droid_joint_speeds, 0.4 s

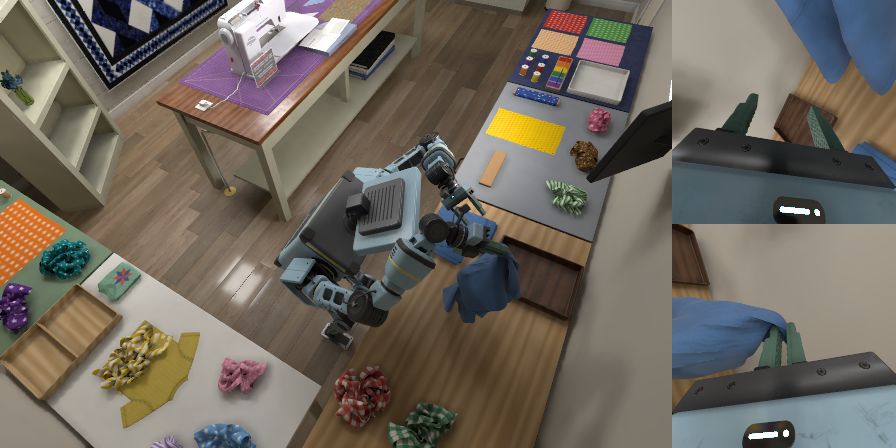R joints 156 14 -68 71 -114 77 -43, 608 -28 632, 90 28 -33, 33 4 94, 9. L joints 139 66 -69 131 73 -69 -16, 497 218 415, 85 -33 -41, -49 -21 -85, 69. Torso joints 373. Base. Camera 531 -683 1576, -34 46 -82, 87 49 -8

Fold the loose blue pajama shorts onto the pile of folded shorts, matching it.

[-0.15, 0.17, 0.19, 0.15, 0.24, -0.23, -0.33, 0.95, -0.21, 0.21, 0.05, -0.06, 0.24, 0.42, -0.03, 0.37, 0.000, 0.000, 0.000, 0.000]
